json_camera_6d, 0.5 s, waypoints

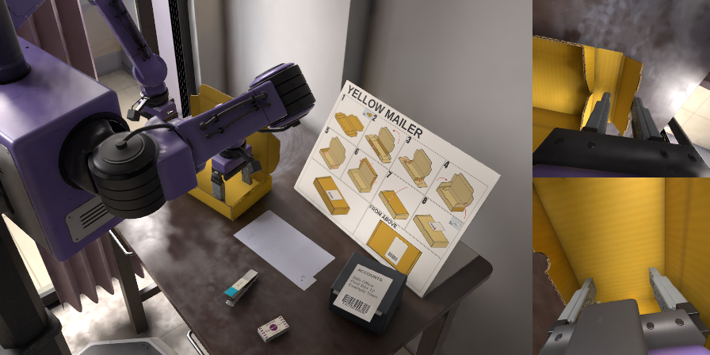R -81 29 1375, 0 74 67, 64 -51 57, 89. L -272 -99 1471, 5 77 64, -77 -37 52, 36. Base. Camera 957, 0 -74 -67
{"right": {"position": [-0.081, 0.029, 1.375], "rotation": [-0.766, -0.429, 0.478, 0.642, -0.514, 0.569], "gripper": 0.089}, "left": {"position": [-0.272, -0.099, 1.471], "rotation": [-0.638, 0.516, -0.571, -0.768, -0.374, 0.520], "gripper": 0.036}, "base": [0.000, 0.000, 0.000]}

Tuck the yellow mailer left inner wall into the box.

{"right": {"position": [-0.081, 0.038, 1.382], "rotation": [-0.765, -0.431, 0.478, 0.644, -0.510, 0.570], "gripper": 0.090}, "left": {"position": [-0.285, -0.102, 1.487], "rotation": [-0.638, 0.514, -0.573, -0.767, -0.361, 0.530], "gripper": 0.035}, "base": [0.000, 0.000, -0.001]}
